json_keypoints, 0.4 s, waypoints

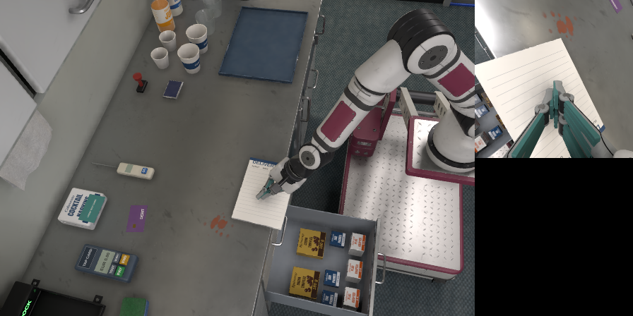R 517 -525 950, 17 -54 -82, -49 -77 40, 0. Camera 1016 -366 2047, -47 -21 -86, -24 96 -10
{"arm": {"points": [496.4, -460.0, 1049.3, 521.6, -517.1, 946.2, 511.7, -532.5, 954.3]}}

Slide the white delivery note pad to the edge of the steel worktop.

{"arm": {"points": [505.7, -444.0, 1047.8, 531.8, -499.9, 944.4, 521.9, -515.4, 952.2]}}
